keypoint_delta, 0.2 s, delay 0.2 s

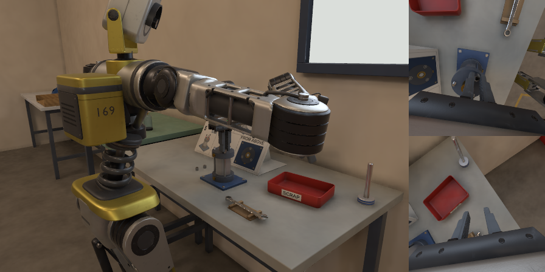R 276 275 777, 39 91 11, 28 0 -96, 32. L 68 329 1032, 0 100 0, -84 0 -54, 12. Base. Camera 473, 0 26 96, 100 2 0

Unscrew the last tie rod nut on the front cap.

R500500500500500500500500500 L500500499525500498473500503
